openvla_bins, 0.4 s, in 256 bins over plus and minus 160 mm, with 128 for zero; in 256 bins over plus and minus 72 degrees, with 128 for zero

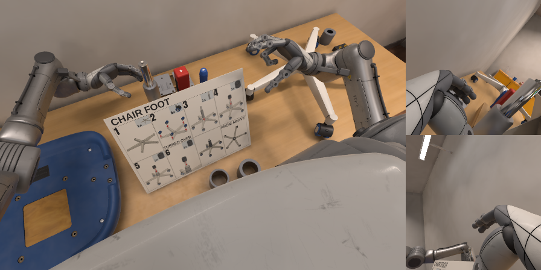R 161 -181 540, -86 52 0, -49 -81 -32, 104, tips 9 -10 133, 26 112 135, 7 113 135, -11 44 71. L -246 -179 697, 90 43 9, -36 84 -41, 72, tips 11 -7 134, 24 -95 136, 7 -96 135, -11 -96 131. Base. Camera 696, 0 -47 -88

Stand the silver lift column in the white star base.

147 201 164 108 148 120 255 128 128 128 128 128 128 128 128 128 128 128 128 130 130 129 127 128 128 181 128 128 128 128 128 128 128 128 128 128 128 128 128 128 128
